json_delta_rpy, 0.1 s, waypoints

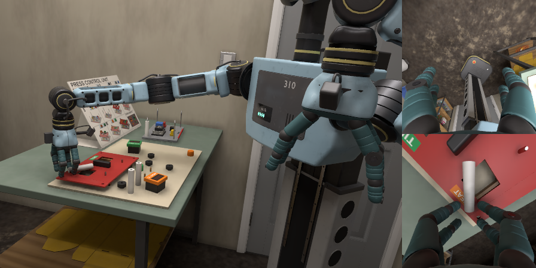R 595 -374 843, 1 0 -100, -22 97 0, 28, tips 19 -22 131, 19 22 131, -19 22 131, -19 -22 131. L 301 301 1091, 0 0 -100, 48 -88 0, 112, tips 19 66 131, 19 -66 131, -19 -66 131, -19 66 131. Base. Camera 631 542 1237, -46 -84 -28, -88 46 9

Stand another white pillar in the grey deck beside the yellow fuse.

{"right": {"position": {"x": -0.1, "y": 0.1, "z": -1.0}, "rotation": {"roll": -0.3, "pitch": 0.5, "yaw": 0.0}, "grip": 0.14, "thumb": {"thumb_x": 0.0, "thumb_y": 7.6, "thumb_z": 0.0}, "index": {"index_x": 0.0, "index_y": -6.3, "index_z": 0.0}, "middle": {"middle_x": 0.0, "middle_y": -7.9, "middle_z": 0.0}, "ring": {"ring_x": 0.0, "ring_y": 7.9, "ring_z": 0.0}}, "left": {"position": {"x": -0.1, "y": -0.9, "z": 0.3}}, "base": {"forward": 0.5, "left": 0.4, "turn_left": 0.0}}
